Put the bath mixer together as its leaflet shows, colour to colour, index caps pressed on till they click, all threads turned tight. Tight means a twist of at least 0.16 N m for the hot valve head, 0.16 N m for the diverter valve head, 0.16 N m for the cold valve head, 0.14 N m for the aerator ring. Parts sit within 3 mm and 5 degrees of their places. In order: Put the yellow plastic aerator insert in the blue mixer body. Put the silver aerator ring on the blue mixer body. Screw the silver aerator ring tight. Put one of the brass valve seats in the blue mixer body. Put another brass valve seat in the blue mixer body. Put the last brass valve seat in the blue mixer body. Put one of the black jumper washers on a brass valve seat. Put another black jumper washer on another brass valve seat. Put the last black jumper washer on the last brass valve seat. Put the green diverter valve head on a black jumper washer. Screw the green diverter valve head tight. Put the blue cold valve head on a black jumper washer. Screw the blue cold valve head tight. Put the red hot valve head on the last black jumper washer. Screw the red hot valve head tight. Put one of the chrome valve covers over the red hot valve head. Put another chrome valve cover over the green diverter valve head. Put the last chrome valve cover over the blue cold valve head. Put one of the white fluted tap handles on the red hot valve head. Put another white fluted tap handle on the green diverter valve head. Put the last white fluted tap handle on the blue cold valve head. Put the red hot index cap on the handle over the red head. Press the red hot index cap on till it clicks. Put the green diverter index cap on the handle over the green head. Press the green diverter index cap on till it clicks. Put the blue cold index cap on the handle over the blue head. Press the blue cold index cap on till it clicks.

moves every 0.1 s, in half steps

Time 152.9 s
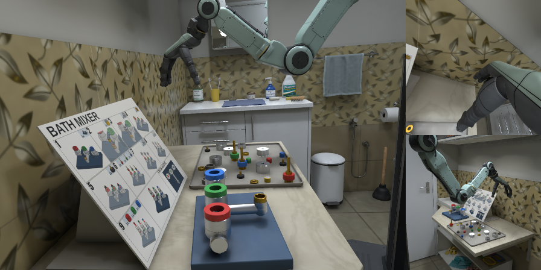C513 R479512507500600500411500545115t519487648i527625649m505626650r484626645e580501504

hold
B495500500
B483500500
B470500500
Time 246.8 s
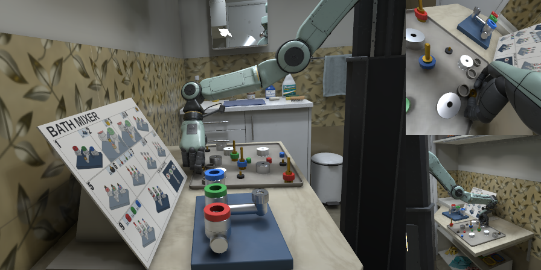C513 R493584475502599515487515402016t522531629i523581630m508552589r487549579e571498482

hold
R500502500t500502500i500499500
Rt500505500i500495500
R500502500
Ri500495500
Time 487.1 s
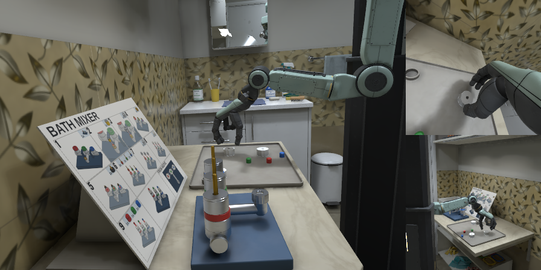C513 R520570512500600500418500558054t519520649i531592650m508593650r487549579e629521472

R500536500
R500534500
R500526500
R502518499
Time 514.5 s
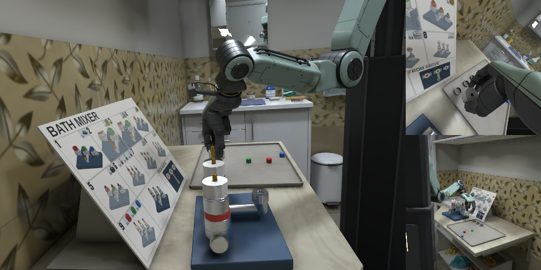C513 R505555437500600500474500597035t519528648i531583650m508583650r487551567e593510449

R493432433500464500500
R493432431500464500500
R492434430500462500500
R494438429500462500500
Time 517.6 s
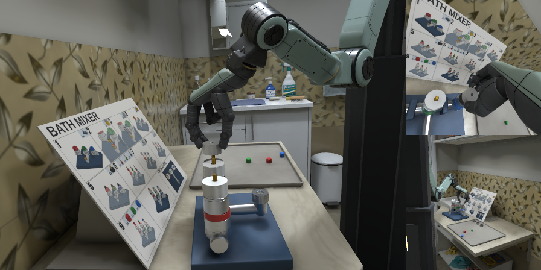C513 R502542406500600500417500556035t519528648i531582650m508583650r487551567e596509442

R500528500
R500520500
R500512500t501510498i499495499m500496499
Rt500503500i500498500m500499500
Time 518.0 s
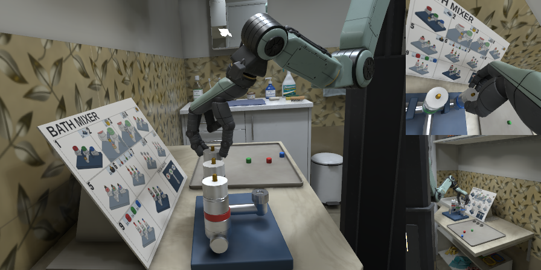C513 R502547406500600500417500556036t520528648i530583650m508583650r487551567e597510443

Rt500499500i500501500m500501500
R501500502
Ri500501500m500501500
Rt500499500i500501500m500501500
Rt500497500i500503500m500503500
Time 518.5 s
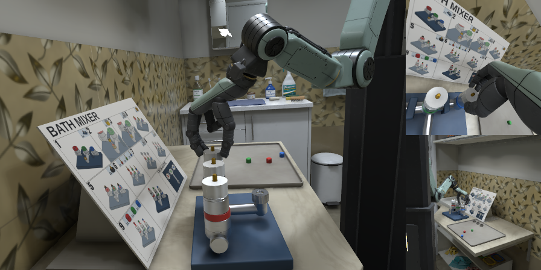C513 R502547406500600500417500556040t520525649i531585650m508585650r487551567e597510443

Rt500493500i500507500m500507500r500499503
Rt500495500m500507500r500497507
Ri500504500r500497508
Rr500499507
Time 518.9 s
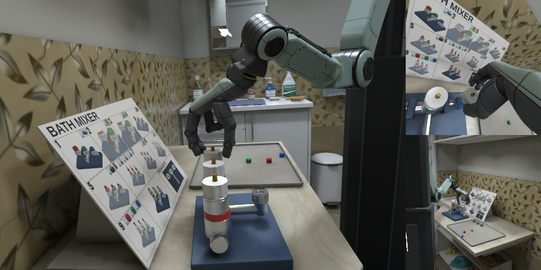C513 R502547406500600500417500556052t520520649i531591650m508592650r487548575e597510443

Ri500501500r500500505
hold
Rr500500502
hold
hold
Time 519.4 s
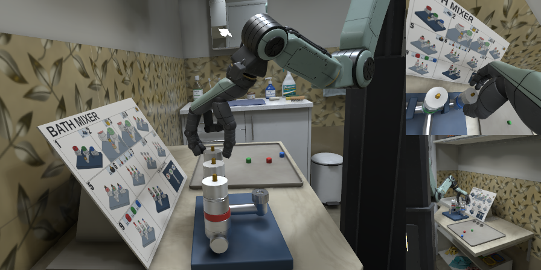C513 R502547406500600500417500556053t520520649i531592650m508592650r487548579e597510443

R505484507500494500500
R511470517500488500500
R521464530500484500500
R527466538500480500500
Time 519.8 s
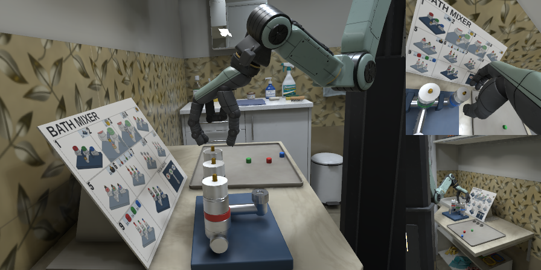C513 R506541411500600500412500547053t520520649i531592650m508592650r487548580e600512446

R525472537500482500500
R519480529500488500500
R509490516
R502498504
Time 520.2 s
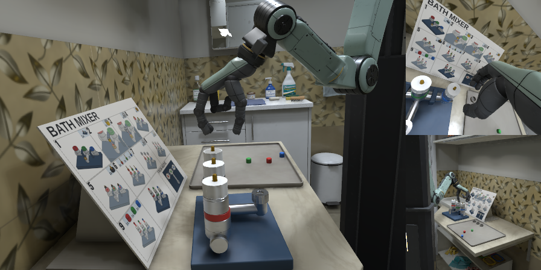C513 R509537416499600500409500541053t520520649i531592650m508592650r487548580e604514451

hold
hold
hold
Rt500497501i499505501m500495498
Rt500487502i496515502m499476485
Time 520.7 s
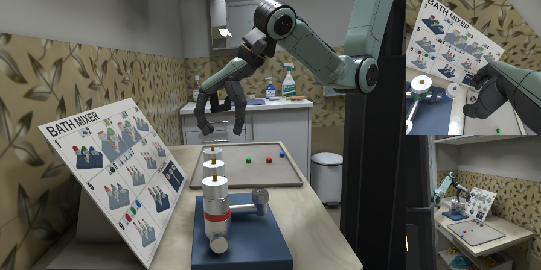C513 R509537416500600500409500541055t520517649i530596651m508588648r487548580e604514451

Rt500477501i495526500m499467466
Rt500475499i493524498m500470451
Rt500481497i493514497m502486460
Ri495506498m501495482
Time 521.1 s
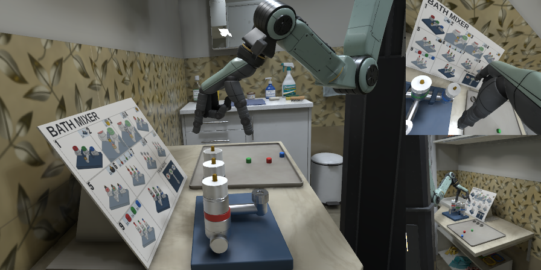C513 R509537416500600500409500541079t520489648i521622650m508553595r487548580e604514451

Rm500499493
Rm500500496
R501500502500498500500t500501501i499497501
R507504512500496500500t500505501i499493501
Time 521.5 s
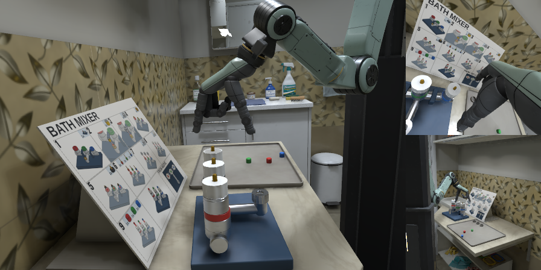C513 R509537417500600500408500540081t519487648i520622649m508553590r487548580e604514451

R516510523500494500500t500508501i500490501
R523514534500492500500t500511501i500491500
R530518544500488500500t500510501i500491500
R533524553500488500500t500507499i500490500
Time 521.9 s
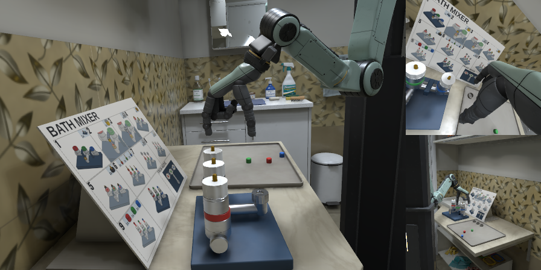C513 R515541425500600500406500533061t520501650i519608650m508553590r487548580e612517458

R538526560500488500500t500505499i500490500
R542526563500486500500t500507499i500490500
R542528563500486500500t500509500i500490500
R542528563500488500500t500510500i500489500
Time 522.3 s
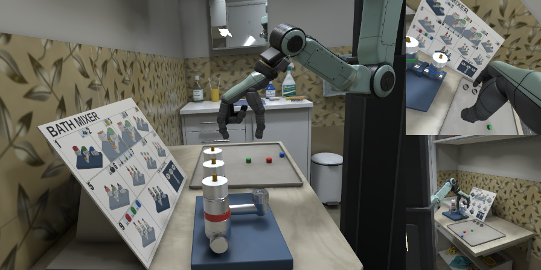C513 R524547439500600500403500523045t520510649i520595650m508553590r487548580e626520467

R539528562500488500500t500511500i500489500
R539530562500488500500t500510500i501489500
R542528563500488500500t500510500i500494500
R542528563502488499500t500510500i500494500
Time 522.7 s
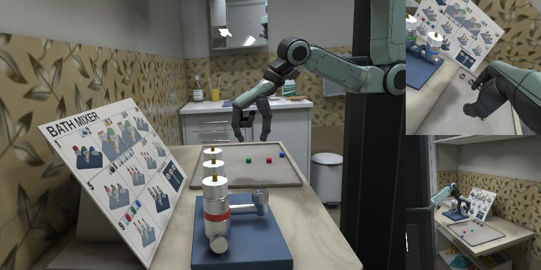C513 R533553453500600500401500513026t520523649i520584650m508552590r487548580e642520473

R541530561502488499500t500510500
R539530562500488500500t500501499i500496499
R539530562500488500500t500505499i501492499m500500498r500500498
R538530560501488502500t500502500i500499500m499500500r500500501
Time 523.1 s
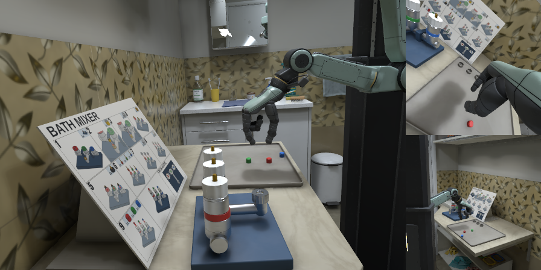C513 R542560467500600499400500503016t520530648i521576650m508552589r487548579e655518471

R538530558503488501500t500503500m500500501r500500501
R535528552502488499500i500501500m500500501r500500501
R530526546500486500500t500502500i500502500
R522522536500486500500
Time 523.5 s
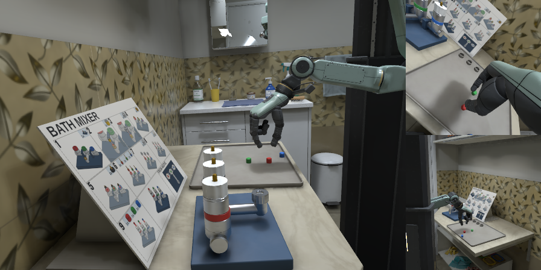C513 R549566478499600499400499493014t520532648i521579650m508552590r487548580e661517464

R518520527502488499500
R511518517502490499500
R506514508502494499500
R502508504
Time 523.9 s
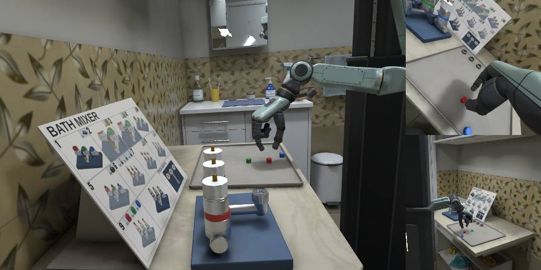C513 R551569481500600500401500487014t520533648i521580650m508552590r487548580e661517461

hold
hold
R500500500
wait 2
R500516500
R500532500
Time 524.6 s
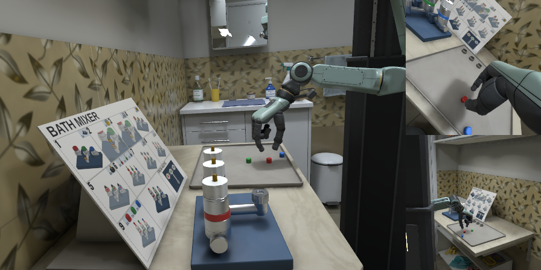C513 R551571481500600500401500487014t520533648i521580650m508552590r487548580e661517461

R500536500
R500534500
R500526500
R500518500
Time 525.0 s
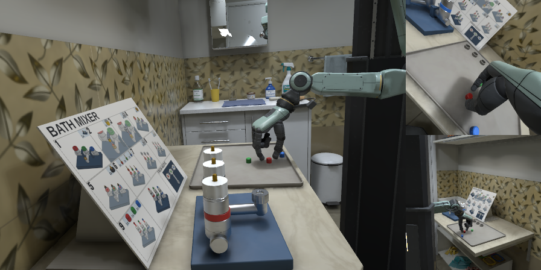C513 R551578481500600500401500487014t520533648i521580650m508552590r487548580e661517461

hold
hold
hold
R500502500t500503500i500498500
Rt499506500i500494500
